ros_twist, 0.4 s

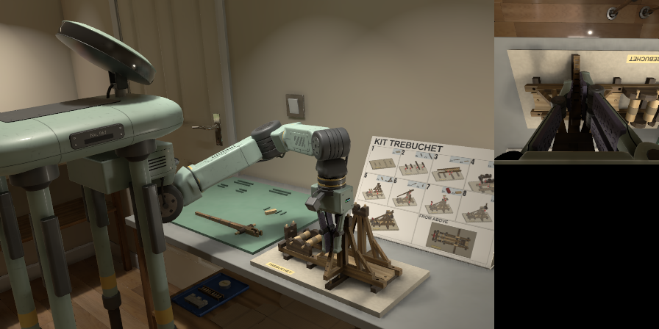R 389 -469 938, 0 1 -100, 0 100 1, 9. Base. Camera -460 -1110 1454, 65 71 -28, 71 -69 -8

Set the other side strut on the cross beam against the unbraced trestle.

twist: {linear: {x: 0.001, y: -0.003, z: -0.005}, angular: {x: 0.00, y: 0.00, z: 0.00}}
gripper: {position: 0.000}
cmd_vel: {linear: {x: 0.000, y: 0.000}, angular: {z: 0.000}}
